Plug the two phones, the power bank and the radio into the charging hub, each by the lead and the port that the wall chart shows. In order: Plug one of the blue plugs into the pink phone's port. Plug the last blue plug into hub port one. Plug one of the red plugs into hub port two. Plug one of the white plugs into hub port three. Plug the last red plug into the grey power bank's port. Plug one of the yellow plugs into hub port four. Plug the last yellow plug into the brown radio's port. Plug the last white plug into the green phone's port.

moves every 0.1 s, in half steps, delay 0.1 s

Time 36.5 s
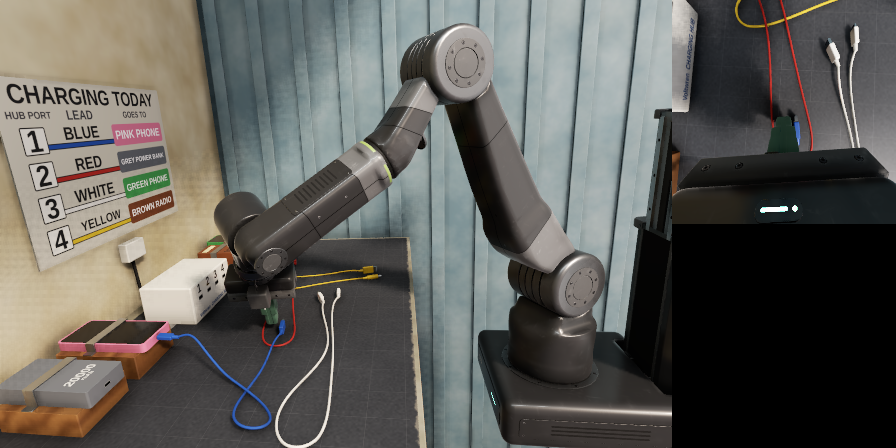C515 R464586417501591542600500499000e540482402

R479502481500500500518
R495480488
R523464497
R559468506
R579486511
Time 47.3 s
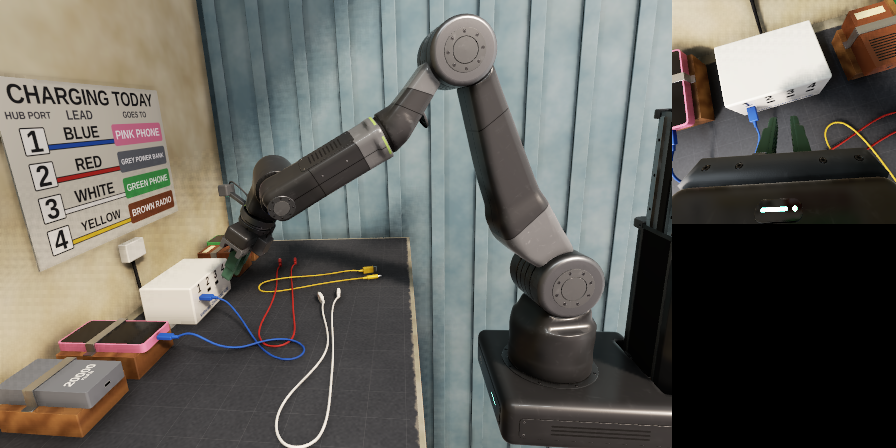C515 R440571444449583521538500592018e549476419

R525498569498536496500
R525498569498536496500
R525498569499536497500
R525498569499536497500
R524498567498536496500
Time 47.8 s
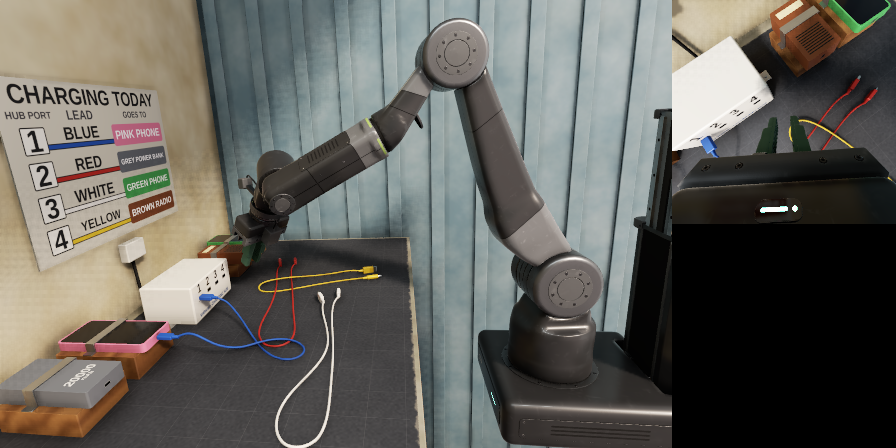C515 R447571463461585534567501575018e548476423

R524498567498536496500
R525498569498536496500
R523498568498536499500
R524500567498536499500
R526500568497536498500
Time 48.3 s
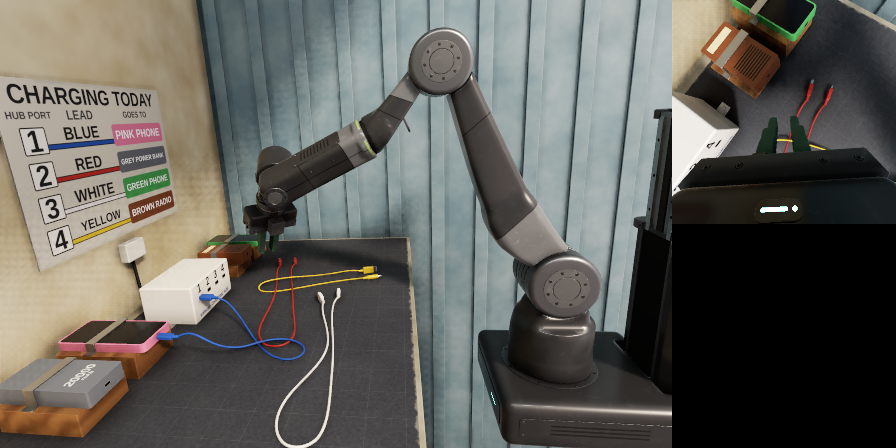C515 R453571481476587543587501549018e545478429

R526504568497536498500
R524510567498536499500
R523520561498536499500
R523528557497534498500
R517528542498526499500
